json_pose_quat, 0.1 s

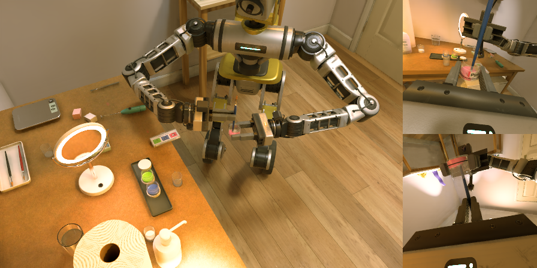R 446 -15 939, -17 98 -3, -99 -17 0, 7. L 447 -4 866, 34 -94 0, -94 -34 0, 40. Base. Camera 1212 58 1706, -65 -15 -75, -22 98 0
{"right": {"position": [0.446, -0.015, 0.939], "rotation": [0.449, -0.549, 0.462, 0.533], "gripper": 0.007}, "left": {"position": [0.447, -0.004, 0.866], "rotation": [0.407, 0.577, -0.408, 0.579], "gripper": 0.040}, "base": [0.000, 0.000, 0.000]}

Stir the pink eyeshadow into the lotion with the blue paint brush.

{"right": {"position": [0.452, -0.010, 0.939], "gripper": 0.000}, "left": {"gripper": 0.030}}
